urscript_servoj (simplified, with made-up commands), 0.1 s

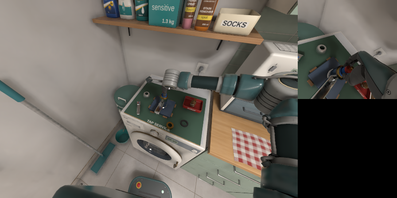R joints 97 26 -107 99 -125 66 -99, 600 6 145, 2 -2 -100, 100 6 2, 16, tips 14 30 124, 23 61 125, 6 61 125, -10 43 56, -22 42 51. Torso joints 743. Base. Head 12 48. Camera 129 13 603, 65 14 -75, 20 -98 0
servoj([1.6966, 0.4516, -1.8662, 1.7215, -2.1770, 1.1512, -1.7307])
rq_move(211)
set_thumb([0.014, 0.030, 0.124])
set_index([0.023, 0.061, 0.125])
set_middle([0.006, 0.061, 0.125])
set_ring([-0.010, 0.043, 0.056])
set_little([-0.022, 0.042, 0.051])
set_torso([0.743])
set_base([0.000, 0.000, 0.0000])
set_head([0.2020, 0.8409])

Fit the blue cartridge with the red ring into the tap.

servoj([1.7009, 0.4534, -1.8655, 1.7279, -2.1685, 1.1582, -1.7346])
rq_move(247)
set_thumb([0.015, 0.033, 0.123])
set_index([0.023, 0.059, 0.125])
set_middle([0.007, 0.059, 0.124])
set_base([0.000, 0.000, 0.0001])
